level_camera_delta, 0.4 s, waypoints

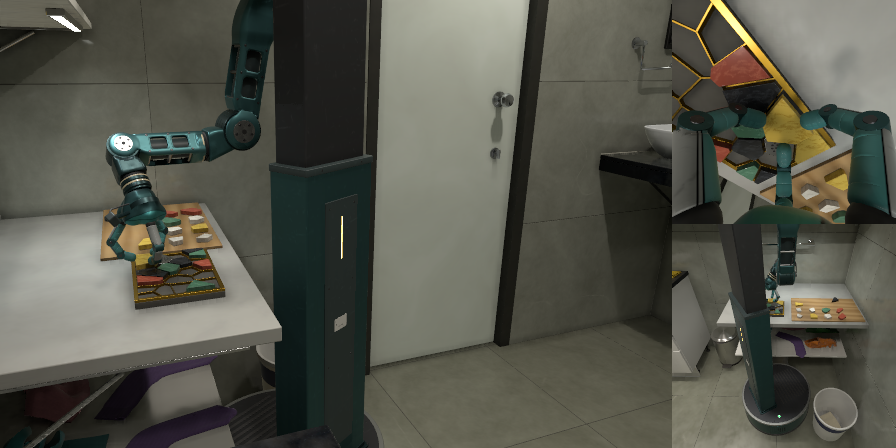R -411 429 1121, 0 100 1, -68 0 74, 42, tips 0 -31 137, 25 14 136, -24 14 136. Base. Camera 470, 0 29 96, 100 -1 0

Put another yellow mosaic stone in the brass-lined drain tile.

R498503500498500500485t500504498i493496496m507496496 B500500500
